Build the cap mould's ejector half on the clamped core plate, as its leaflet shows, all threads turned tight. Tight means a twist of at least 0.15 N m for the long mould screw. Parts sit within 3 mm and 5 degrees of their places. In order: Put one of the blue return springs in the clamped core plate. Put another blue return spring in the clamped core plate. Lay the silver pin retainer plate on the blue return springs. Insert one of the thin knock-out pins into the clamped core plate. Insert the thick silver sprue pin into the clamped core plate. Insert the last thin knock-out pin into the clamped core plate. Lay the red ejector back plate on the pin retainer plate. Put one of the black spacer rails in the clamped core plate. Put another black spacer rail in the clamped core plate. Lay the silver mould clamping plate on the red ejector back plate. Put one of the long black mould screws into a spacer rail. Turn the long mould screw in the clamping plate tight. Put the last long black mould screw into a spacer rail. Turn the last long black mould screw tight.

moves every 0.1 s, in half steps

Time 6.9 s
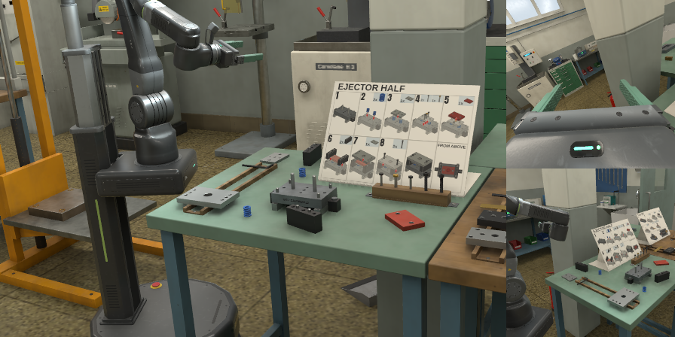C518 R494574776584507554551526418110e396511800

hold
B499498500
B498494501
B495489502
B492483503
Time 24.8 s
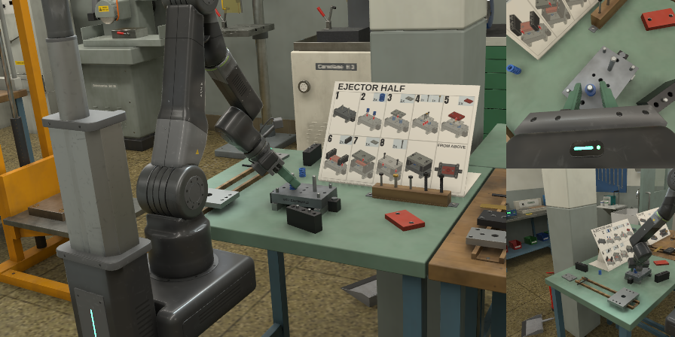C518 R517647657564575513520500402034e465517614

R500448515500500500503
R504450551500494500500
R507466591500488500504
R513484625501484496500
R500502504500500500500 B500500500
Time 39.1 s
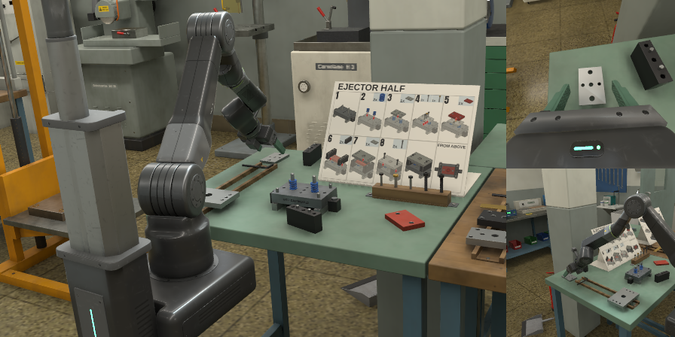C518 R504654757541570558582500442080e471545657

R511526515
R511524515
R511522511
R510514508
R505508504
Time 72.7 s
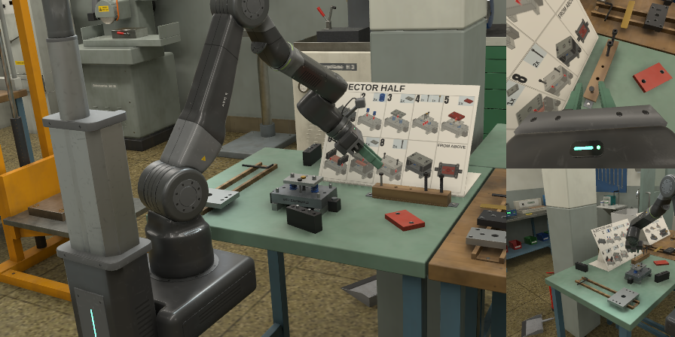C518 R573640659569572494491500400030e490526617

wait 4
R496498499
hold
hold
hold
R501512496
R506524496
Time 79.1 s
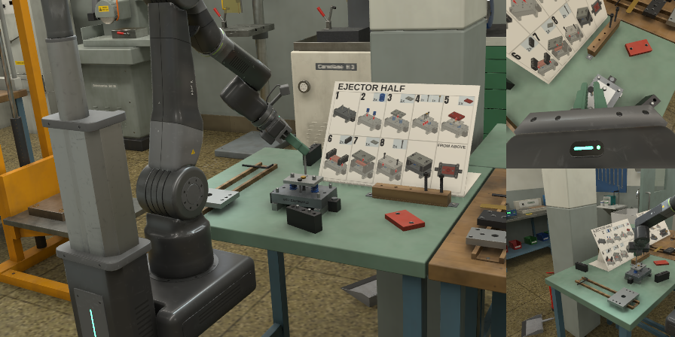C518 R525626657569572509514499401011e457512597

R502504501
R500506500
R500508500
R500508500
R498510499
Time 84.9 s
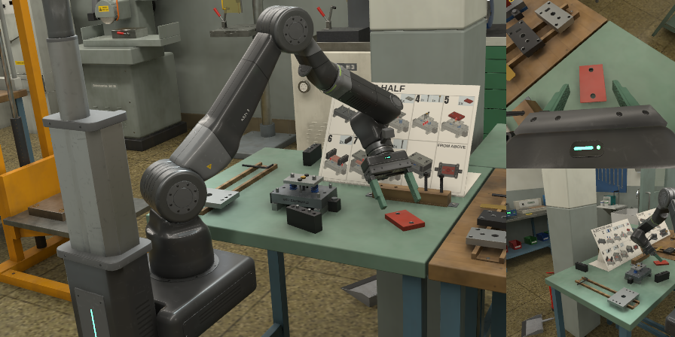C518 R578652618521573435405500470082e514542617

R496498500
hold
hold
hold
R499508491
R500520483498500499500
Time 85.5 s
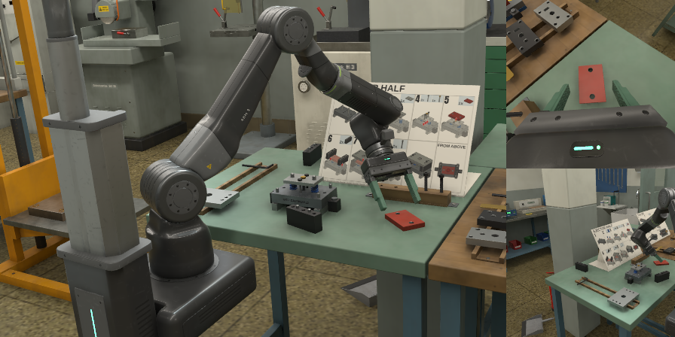C518 R578654617521573435405500470082e514542617

R502526479
R504526480500500500500
R503520482
R501516486
hold
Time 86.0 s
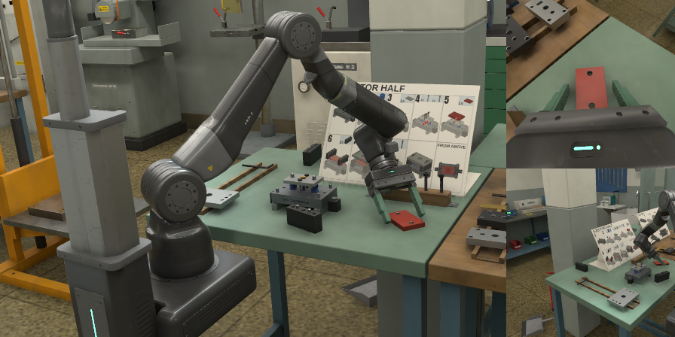C518 R579660612521573434405500470082e518545616

R499500497
R498498499500500500460
R498498499500500500460
R498498499500500500460
R496498499500500500460
R496498500500500500460
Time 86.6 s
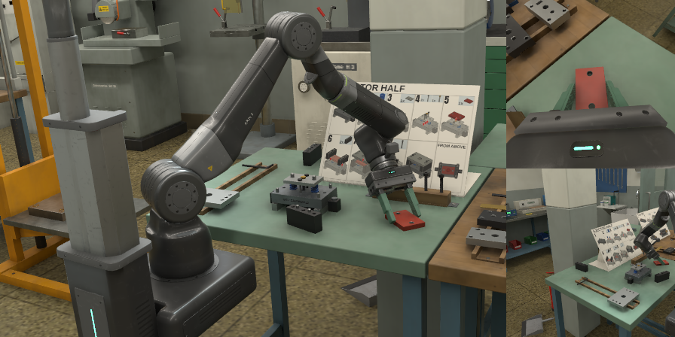C518 R579660612520573434405500470058e518545616

R497498501500500500490
R498498499500500500490
R498498499500500500490
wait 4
R498488499
R498476499
R496456500
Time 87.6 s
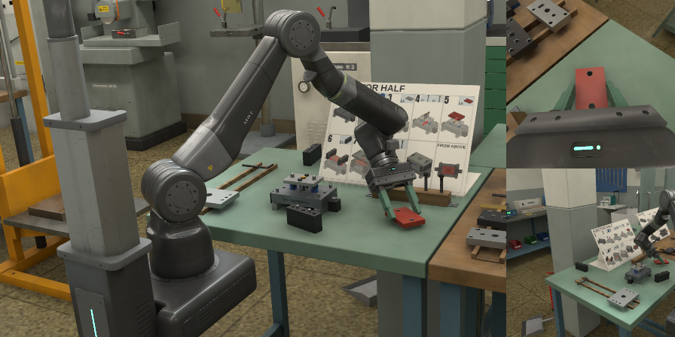C518 R579657612520573434405499470058e517544615

R489438506499498497500
R469424520498492499500
R446418534499488502500
R426430551500482500500
R412448560500476500500
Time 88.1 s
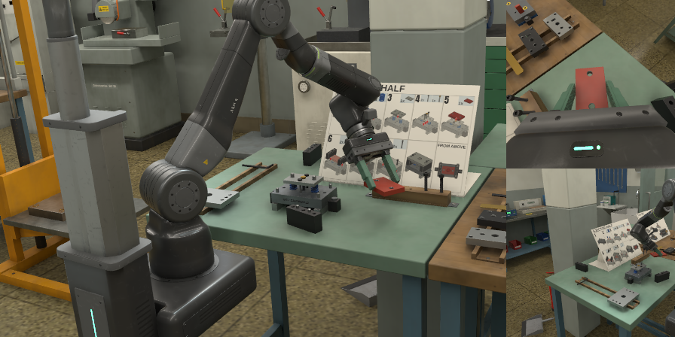C518 R566639621528573437409500459058e501531614

R403464565499472502500
R401474566499470502500
R400482568499468502500
R399484570500466500500
R399486570500466500500
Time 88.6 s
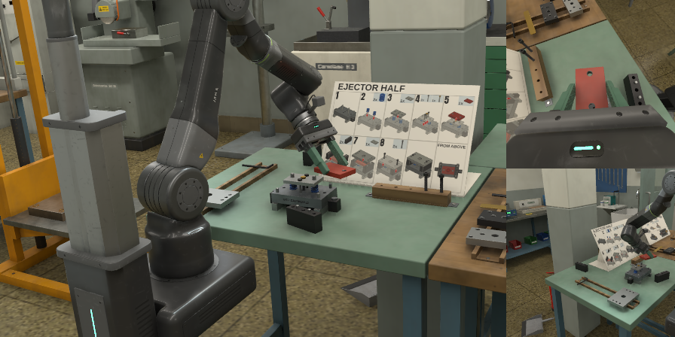C518 R539633640545573448426499433058e480522616

R402488569500464500500
R408494565501464498500
R417500558501468498500
R441510541500478500500
R466518525502486501500
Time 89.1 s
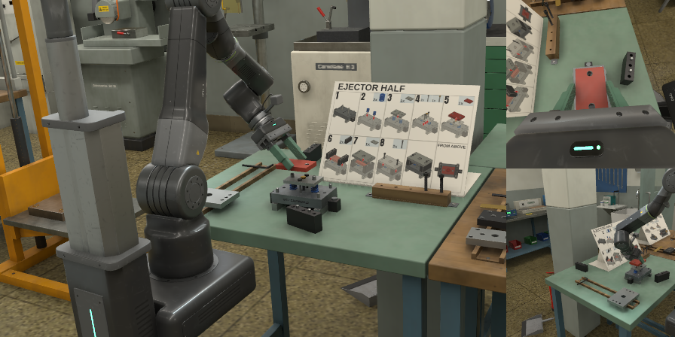C518 R518634654558572463447500415058e466519618

R487516512
R495508502
hold
R499498497
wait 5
R501498498
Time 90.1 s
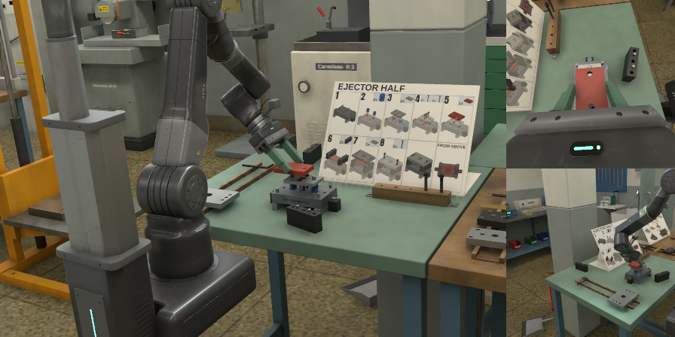C518 R517636655559573464448500415058e466519620

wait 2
R499496497
hold
R500496496
R511498489
R524500482
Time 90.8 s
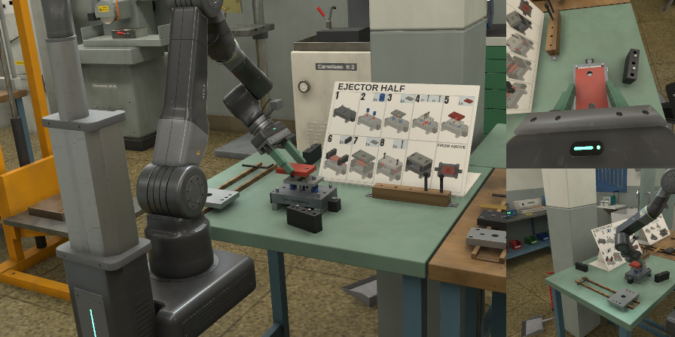C518 R519636654559573464448500415058e467519620

R524502482
R516504487
R507506494
R501508498
R498512499
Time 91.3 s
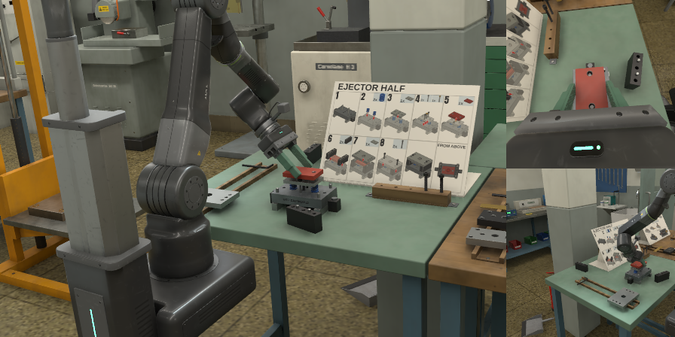C518 R523639652559573464448500415058e469520620

R497514497
R499508497
hold
hold
R498496499
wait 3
R499498497500500500515
hold
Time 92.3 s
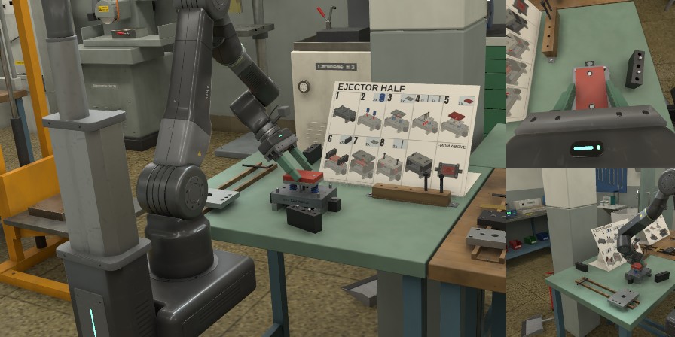C518 R523641652558573464448500415058e470521622

hold
hold
hold
hold
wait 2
R491478507
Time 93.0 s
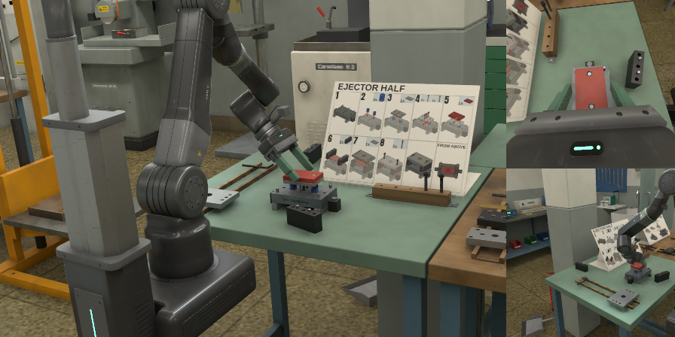C518 R522640652558573464448500415073e470521622

R481456521500500500504
R481450555499498502500
R491456589500498504510
R504474611500500504500
R513494619500500506505
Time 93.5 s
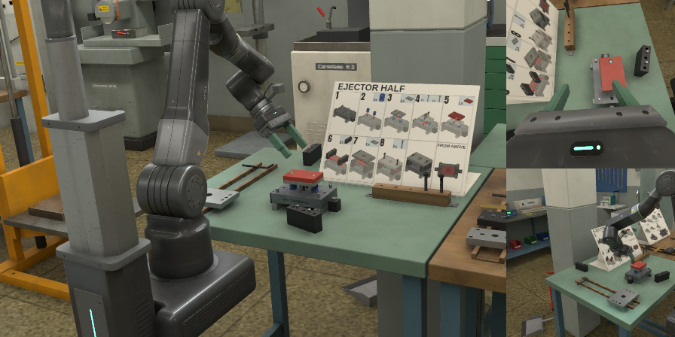C518 R520630673556575464448498414088e467522625

R518508623500500506500
R521514622502500505506
R521516620504498506500
R522516618504498506505
R523516621505498504500
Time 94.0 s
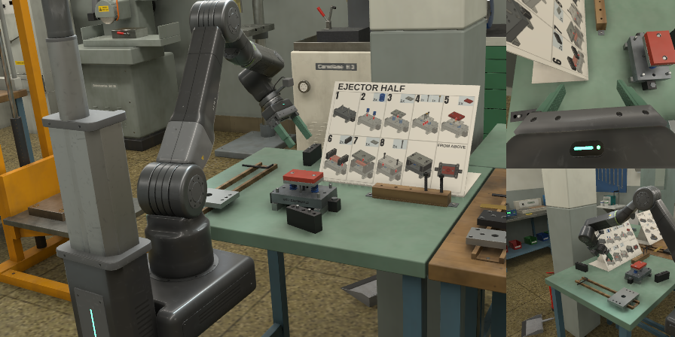C518 R525634708552578465449496414099e475537647

R523518621505498504505
R523520621505496504500
R526520620505494504505
R527524612507494503500
R526528596510494502500
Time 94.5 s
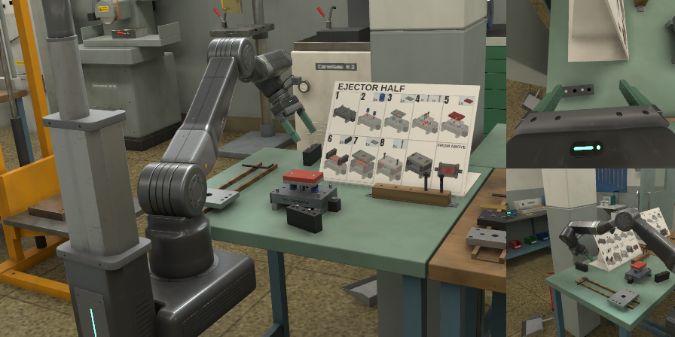C518 R531639738549582470452497412109e481563668

R524528563
R520526531504496500500
R513516511
hold
hold
hold
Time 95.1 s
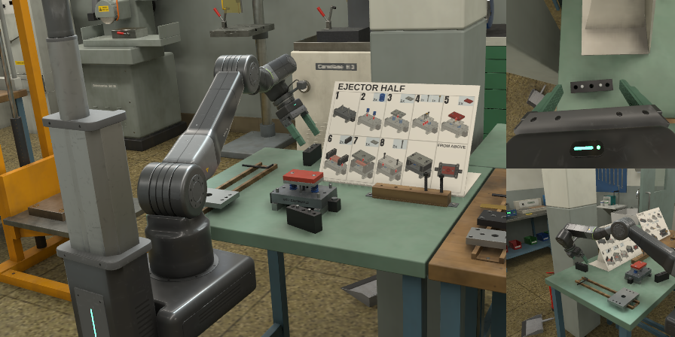C518 R534644747550583474454500411109e484575673

hold
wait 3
R502514494
R505528493
R507536492
R507536492502500501500
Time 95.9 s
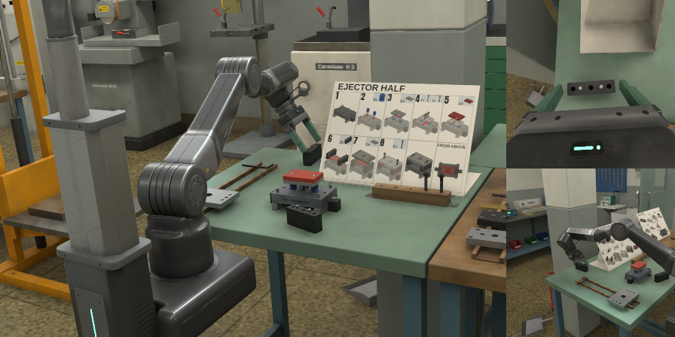C518 R536651746550583474454500411109e484576674

R505530493
R504522495
R501512496
hold
hold
R499498497500500500460
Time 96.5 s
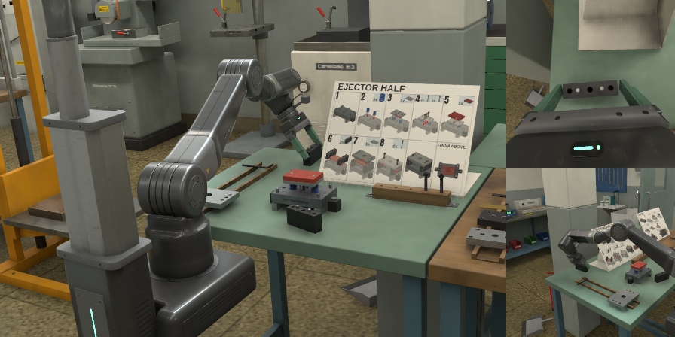C518 R537655746549583475454500411109e485577674

R501498498500500500460
R500498500500500500460
hold
R499498497
R499498497500500500490
R499498497500500500490
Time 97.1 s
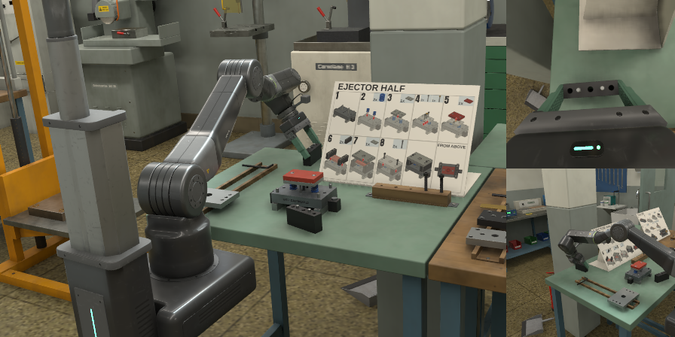C518 R537655746549583475454500411096e485578674

R499498497500500500490
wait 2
R499488497
R500476496
R500456489
R495442479500500500500
R487432450497500503500
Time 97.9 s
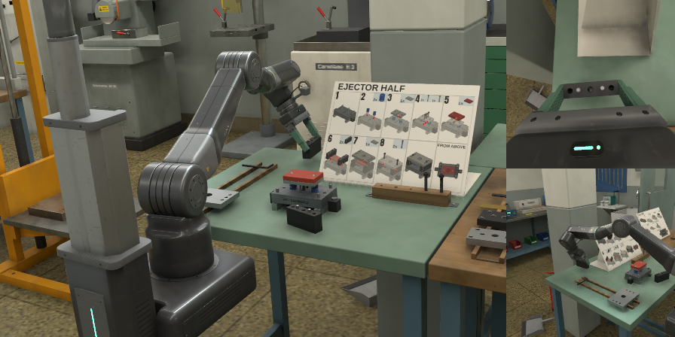C518 R536647743549584474454499411096e485572672

R480434419494500504500
R478446397495500502500
R478460388495500502500
R477468383495498502500
R475472383495498502500
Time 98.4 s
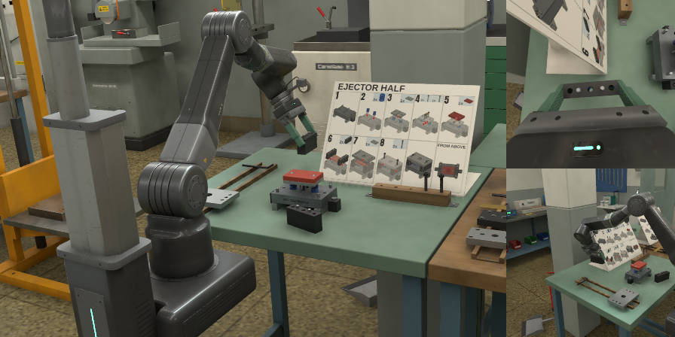C518 R531637717547584471456494411096e480545653

R475472383497500503500
R480472382
R484472382499500502500
R488472383
R496470385500502500500
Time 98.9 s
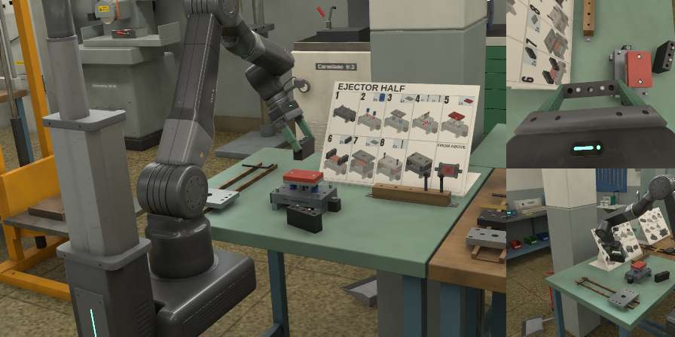C518 R527630682545584471456493410096e474526630

R504468386501504498500
R515464386503506497500
R524464389503506497500
R534478391504508495500
R538500399505510493500
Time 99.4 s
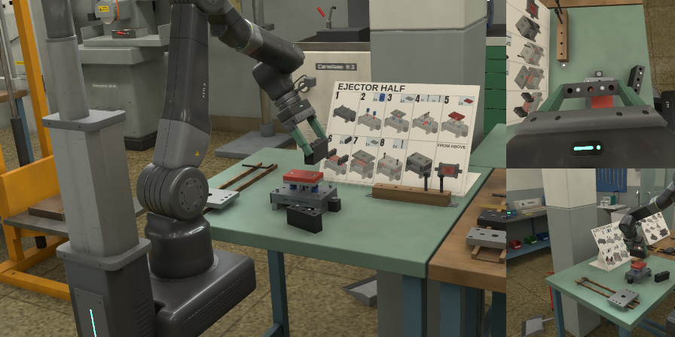C518 R534625651546584472451498413096e468516608

R528534423502508494500
R516560455501504496500
R505560481501502498500
R500542496
R497522501
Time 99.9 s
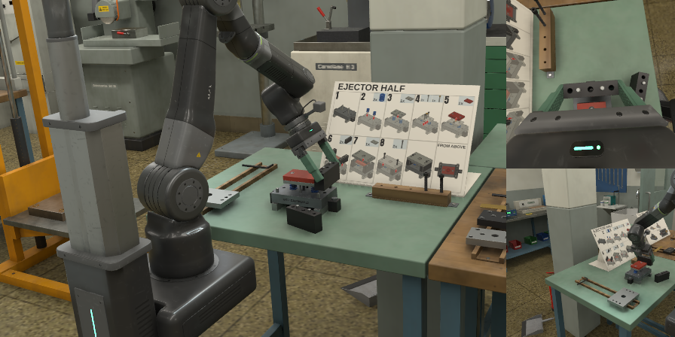C518 R538638642547583471448500415096e474518608

R496508500
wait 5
R498494499
hold
hold
R496494500
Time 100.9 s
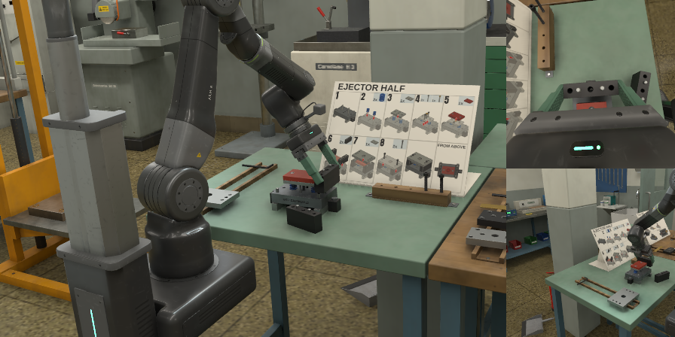C518 R538639642547584471448500415096e475518610

hold
hold
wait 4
R490500503
R484504507
R487506506
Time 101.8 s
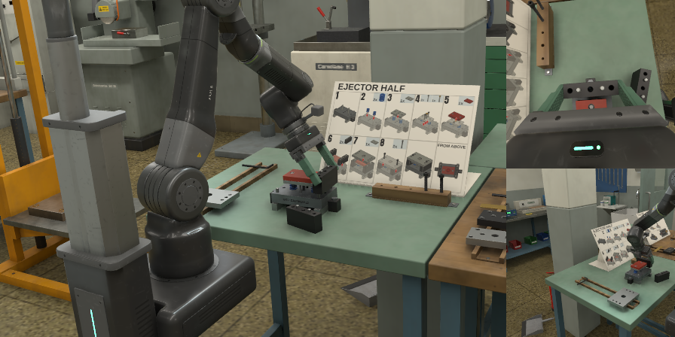C518 R536640643547583471448500414096e475519611

R493506502
R498510499
R496512499
R496506499
hold
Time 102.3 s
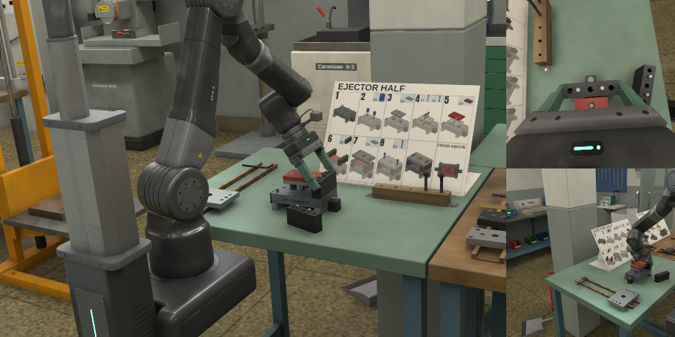C518 R536644644547583471448500415096e477520613

hold
R498494499
hold
hold
hold
R498498499501500498514
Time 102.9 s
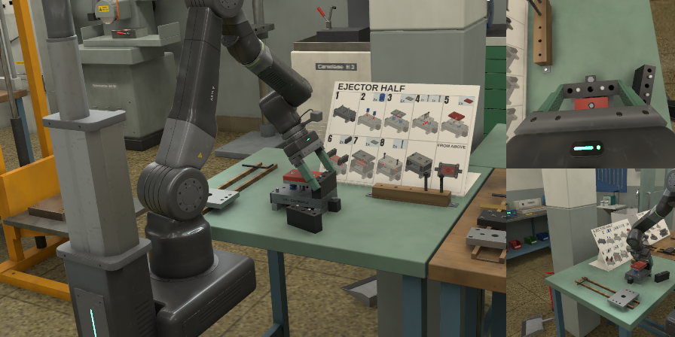C518 R536644644547584472448500414096e477520613

hold
R498498499500500500500
hold
hold
hold
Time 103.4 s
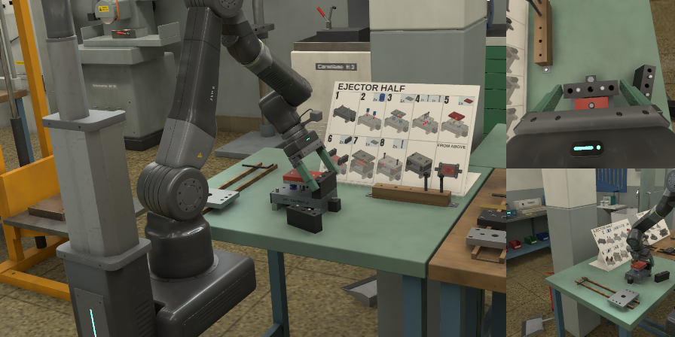C518 R536644644547583472448500415110e477520613

R488478504
R478456506498498499500
R473446504498490495500
R472450495497478490500
R475466482498462484500
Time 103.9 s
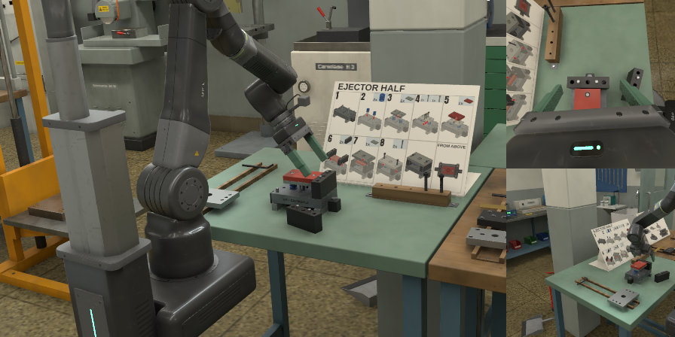C518 R530633644555580477459502409110e468515606

R480486469498448478500
R484498464498442478500
R486502464497440480500
R484506464498438484500
R479508461497438490500
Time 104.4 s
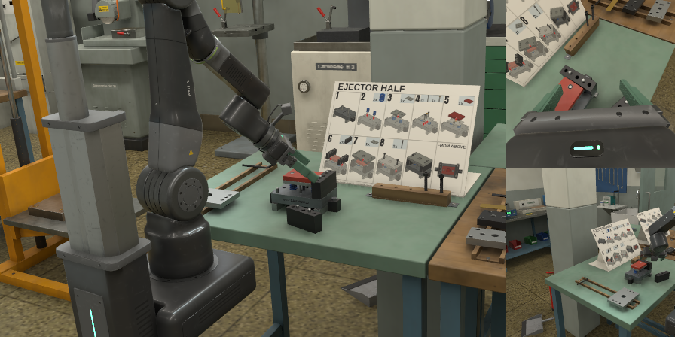C518 R526633634572568513516503401110e455511591

R474514451496446499500
R471522443493454506500
R471526441490458509500
R476530447493460508500
R479532455495464507500
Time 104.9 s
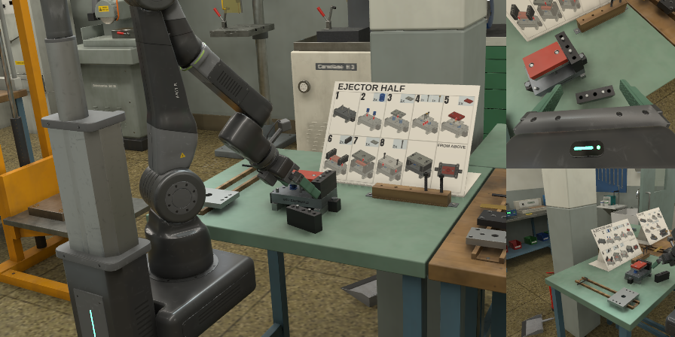C518 R518639619556574538556499417110e448510583

R489530472499474504500
R499524491499484504500
R502514501499490504500
hold
hold
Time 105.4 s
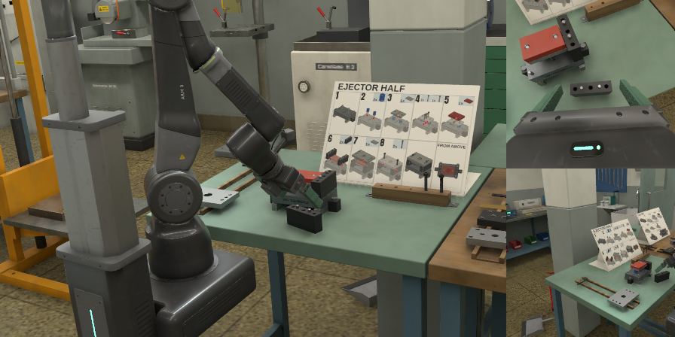C518 R518644617550575543565500424110e457511584

hold
hold
R499502502
R499502504
R499502502
R500500500498500499500
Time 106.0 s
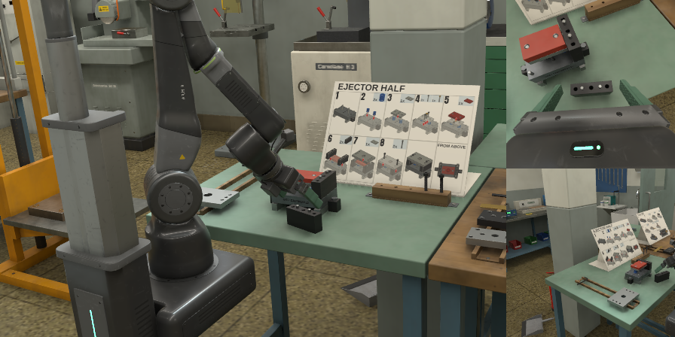C518 R518644617550575543565500424110e457511584

R500500500
hold
R499504502
R501510503
R503516503
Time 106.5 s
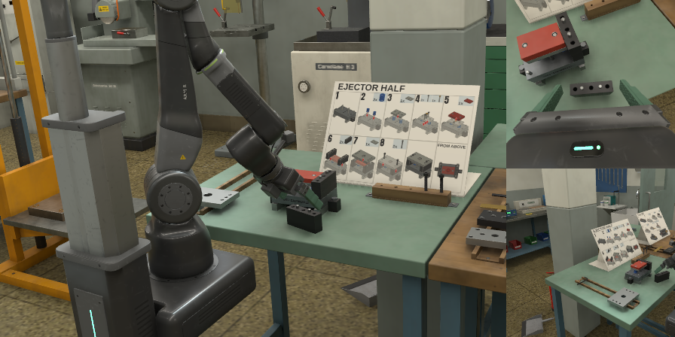C518 R518646618550575543565499424110e460511585

R505520504502498501500
R505520504
R505520504
R503520503
R503522503
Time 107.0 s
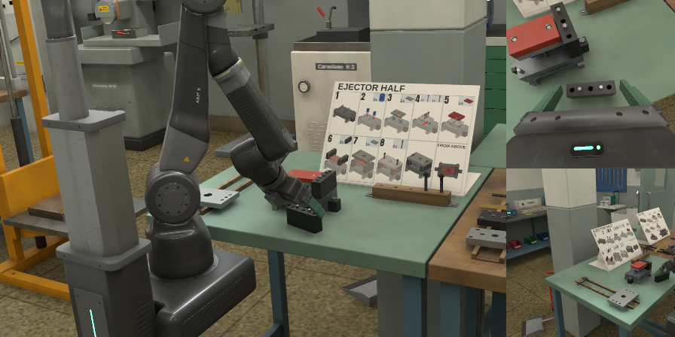C518 R519651619550575543566500424110e474514585

R503520503
R503518503
R501512503
hold
hold
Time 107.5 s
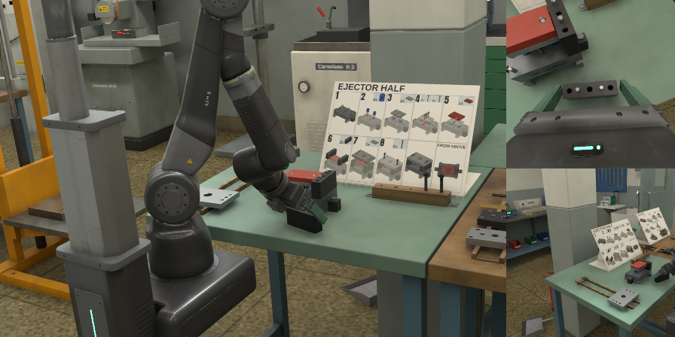C518 R520655619550575543566500425110e484517585

R497500501
R497500501500500500460
R498500499500500500460
R500500500498500499460
R500500500500500500460
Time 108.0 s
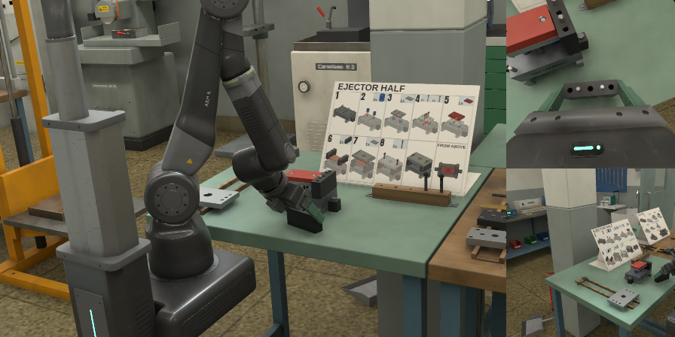C518 R520655619550575543566500425096e484517585

R499500502500500500490
R499500502500500500490
R500500500500500500490
hold
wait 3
R499490502
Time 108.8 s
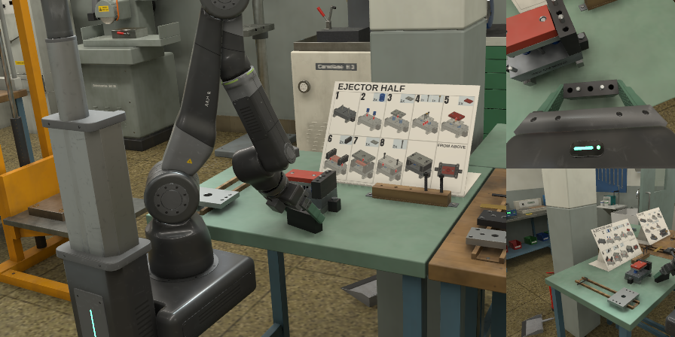C518 R520655619550575543566500425096e484517585

R497480501500498500500
R492468503501494498500
R482460508502486494500
R461446517506468490500
R442440527509450488500
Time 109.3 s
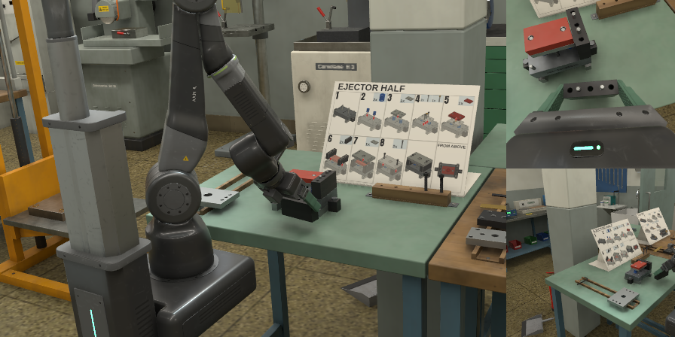C518 R516647621546573551575499434096e466512585

R436444531508440490500
R439452534507436492500
R451456537505434493500
R464460542503434497500
R475464546501436498500
